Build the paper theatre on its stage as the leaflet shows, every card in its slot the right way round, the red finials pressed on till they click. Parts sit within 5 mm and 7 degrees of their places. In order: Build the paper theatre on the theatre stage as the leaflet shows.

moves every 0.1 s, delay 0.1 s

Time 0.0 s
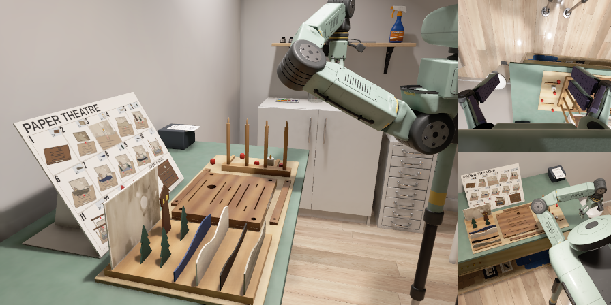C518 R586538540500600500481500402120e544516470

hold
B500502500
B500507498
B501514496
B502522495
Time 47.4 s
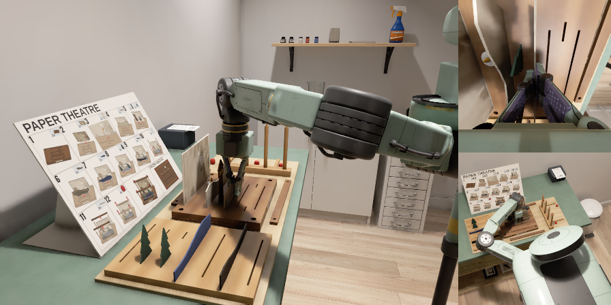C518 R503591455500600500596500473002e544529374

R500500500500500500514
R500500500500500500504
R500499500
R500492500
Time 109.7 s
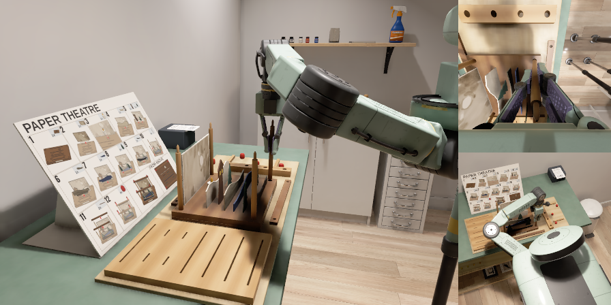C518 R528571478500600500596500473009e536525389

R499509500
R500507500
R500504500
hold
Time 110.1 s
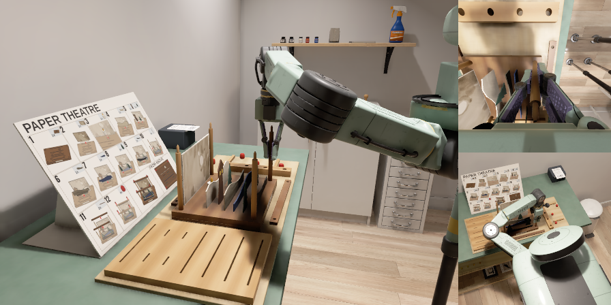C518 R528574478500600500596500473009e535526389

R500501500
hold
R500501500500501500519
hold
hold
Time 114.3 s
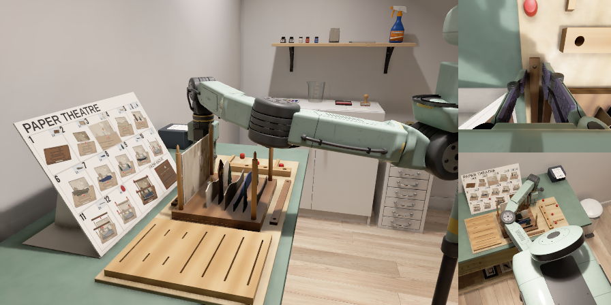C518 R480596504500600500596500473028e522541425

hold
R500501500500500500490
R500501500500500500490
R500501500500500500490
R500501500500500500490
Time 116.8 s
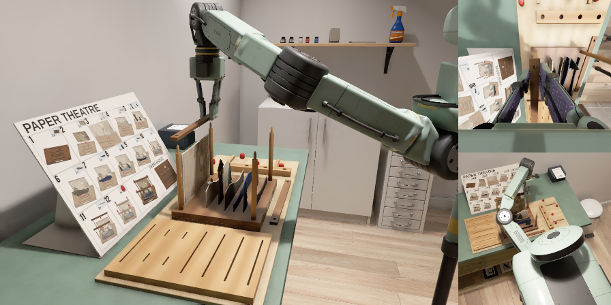C518 R485549486500600500596500473017e531518414

R500502499
hold
hold
R500505500
R500510500
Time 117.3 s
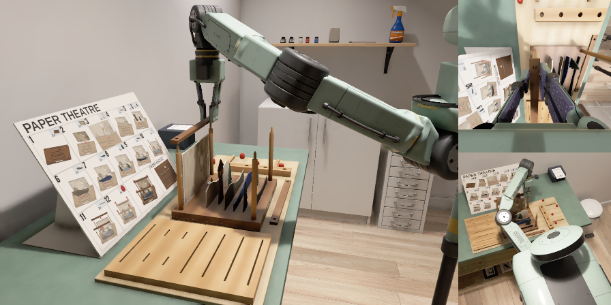C518 R485550486500600500596500473017e530518413

R500512500
R500511500500499500500
R500509500
R500508500
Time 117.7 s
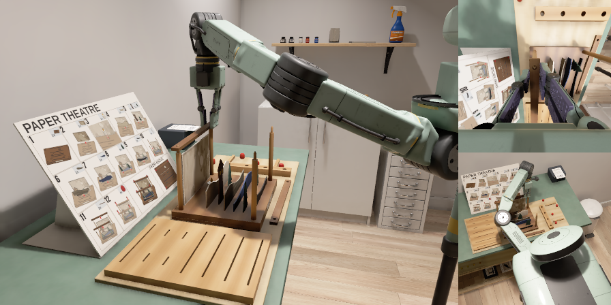C518 R485554486500600500597500474017e530520412

R500505500
hold
hold
R500501500500500500514
R500501500500500500507
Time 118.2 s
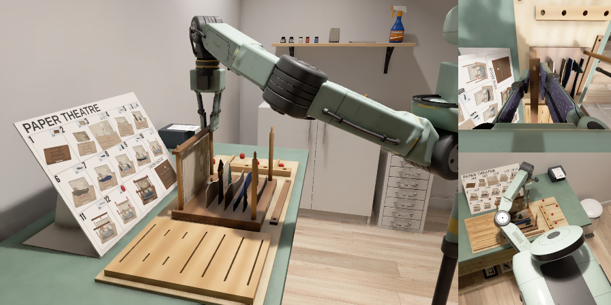C518 R485556486500600500597500474017e530521411

hold
hold
R500495500
R500486500
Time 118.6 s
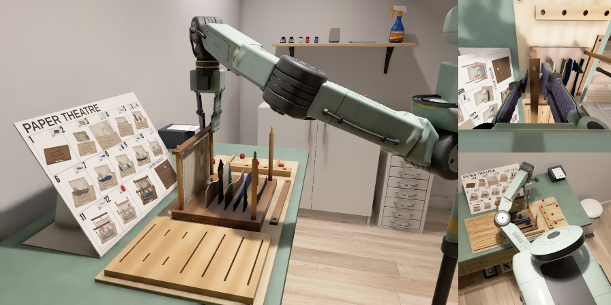C518 R485556486500600500597500474025e530521412

R503480499
R508479496
R517488491
R529502485500501500500
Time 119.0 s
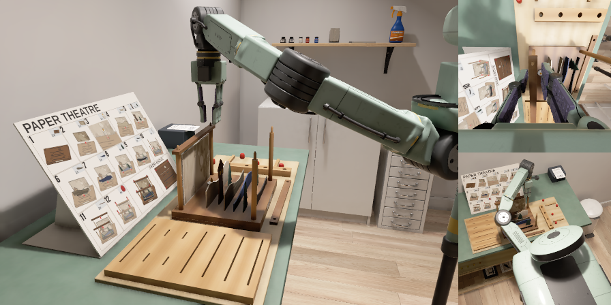C518 R487548485500600500597500474025e532517410

R538516480500501501500
R541524478
R543528477
R544529477500501500500
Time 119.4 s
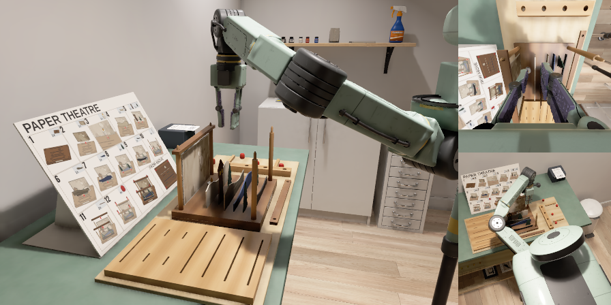C518 R503555477498600500596502473025e536520394

R544529477
R544529477
R542532478500500499500
R538537480
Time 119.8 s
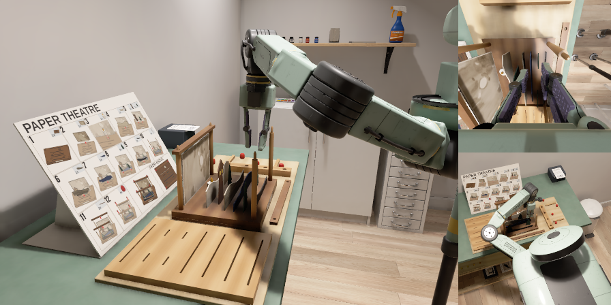C518 R521567468497600500596503472025e542525379

R532540484500501500500
R525540487
R518534491
R511526495
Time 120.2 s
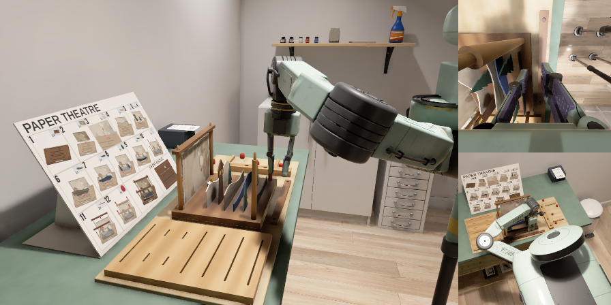C518 R534583462496600500596504471025e545531371

R505515498
R502507499
hold
hold
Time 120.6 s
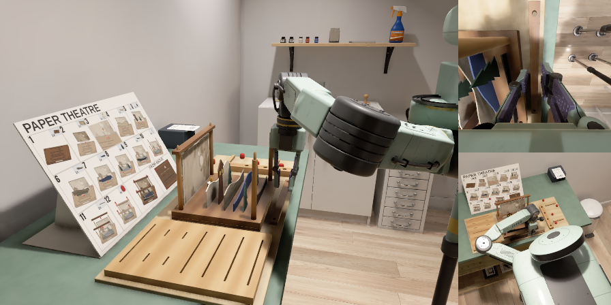C518 R536589461497600500596503471025e545533371

hold
hold
R500509500501500500500
R500518500
R500520500
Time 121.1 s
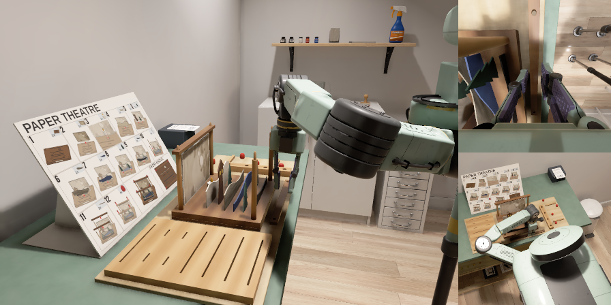C518 R536592461497600501596504471025e545535370

R501514501
R501507500
hold
hold
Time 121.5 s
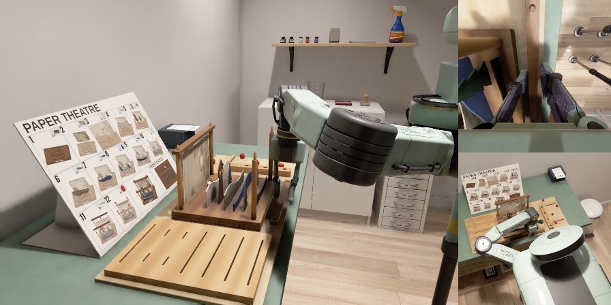C518 R536596461497600501596504471024e544537370

R499501500500500500485
hold
hold
hold
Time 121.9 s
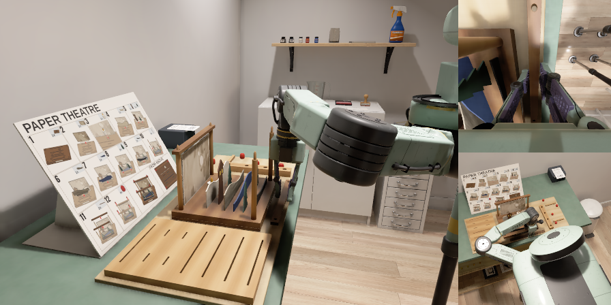C518 R536596461497600501596503471018e544537370

hold
hold
R500495500
R500486500
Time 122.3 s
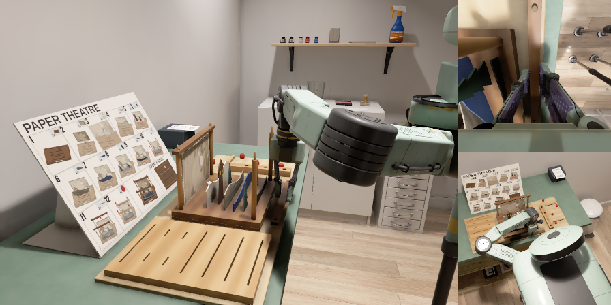C518 R536595461497600501596504471017e544537370

R499473500e502491501
R498460499e503486502
R495452498
R492450497499499499500
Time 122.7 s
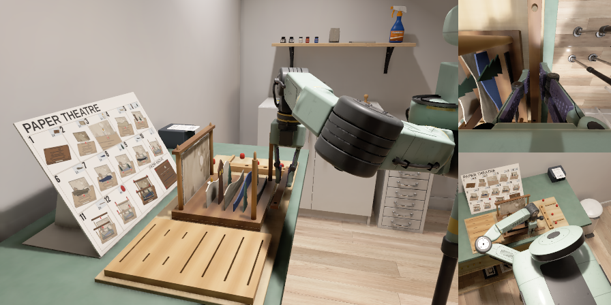C518 R535580460496600502596504471017e546531370

R490450497
R489449496
R489450496500500499500
R488451495
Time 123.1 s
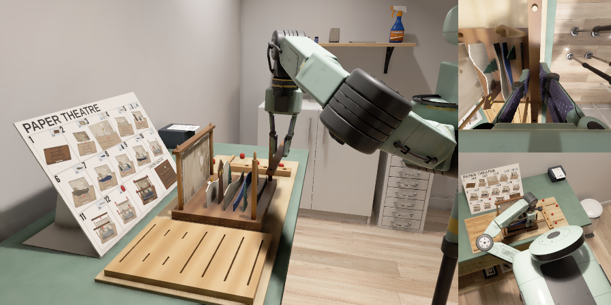C518 R531559459498600501596503472017e548523372

R486461495499499499500
R482474493499499499500
R482488493499499499500
R486501494
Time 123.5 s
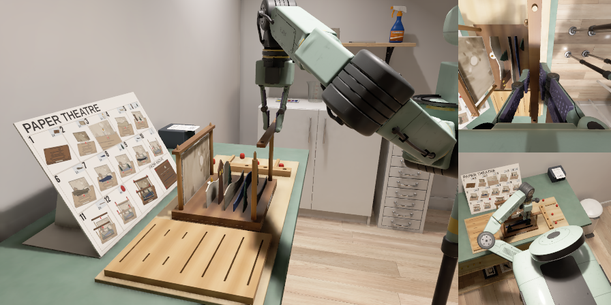C518 R524548456499600501596501473017e548519375

R491506497499500499500
R496504499
hold
hold
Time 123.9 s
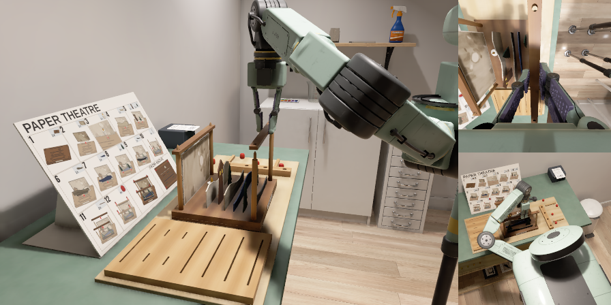C518 R522549455500600500596500473017e547520375

R500505499500500501500
R500510499
R501512499
R500510500
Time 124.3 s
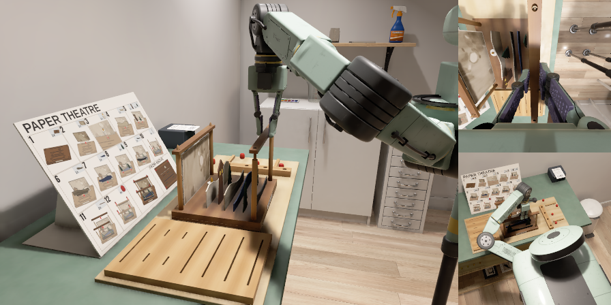C518 R522552455500600500596500473017e548521374

R500509500
R500508500
R500505500
hold
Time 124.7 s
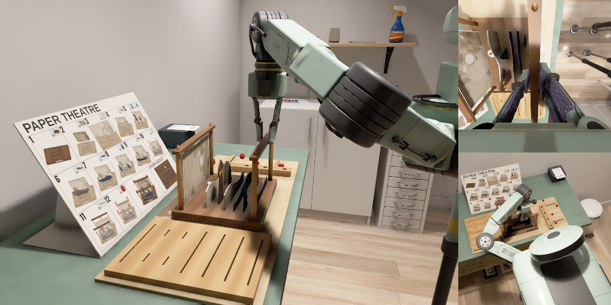C518 R522555455499600500596501473017e547523373

hold
R500501500500500500514
R500501500500500500513
hold
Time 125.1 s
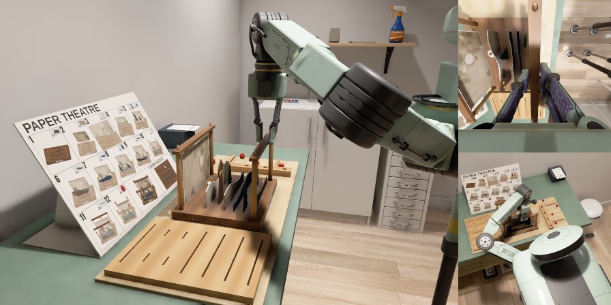C518 R522556455499600500596501473025e547523373

hold
hold
hold
R500495500
R500487500
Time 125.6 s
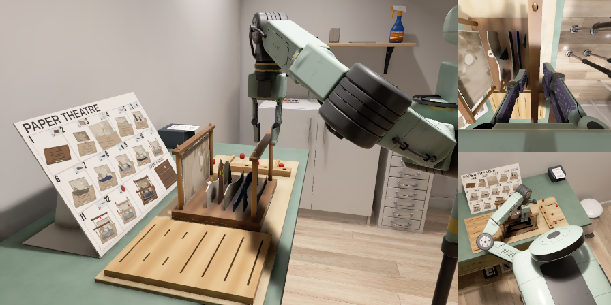C518 R522555455499600500596501473030e547523373

R499480502
R497479507
R492486517
R486498530
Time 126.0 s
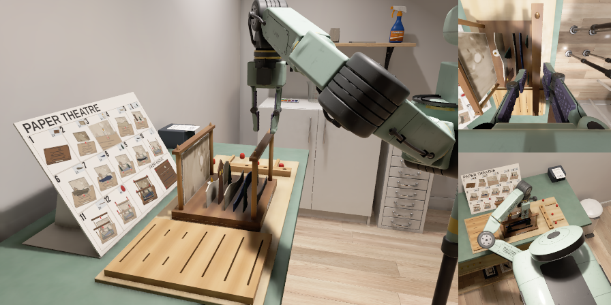C518 R520547458499600500596501473031e546518377

R481510539
R479518543
R479523544
R479526544
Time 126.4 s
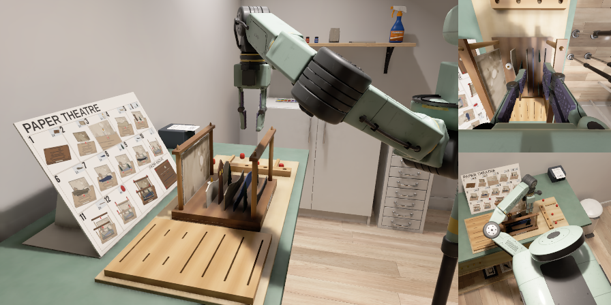C518 R512554475500600499596500473031e537518392

R479527544
R479528544
R479528544
R479528544
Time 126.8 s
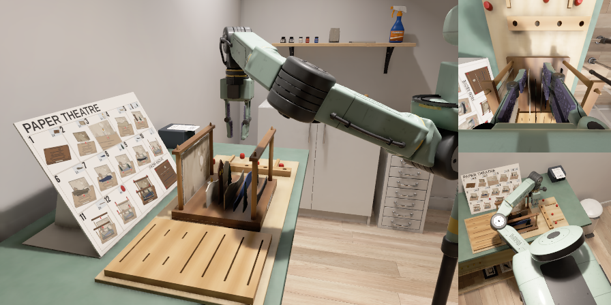C518 R503565493500600499596499473031e529523409

R479528544
R479528543
R479528544
R479528543
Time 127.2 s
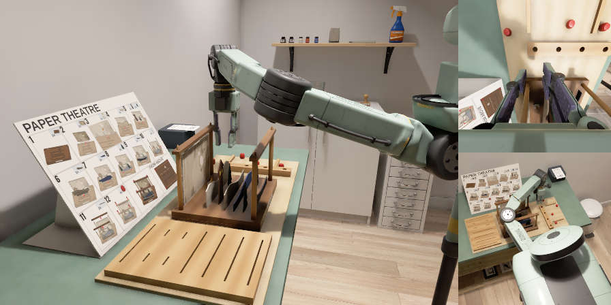C518 R494576510501600499596499473031e525529427

R480527541
R483526536
R486523529
R491518518
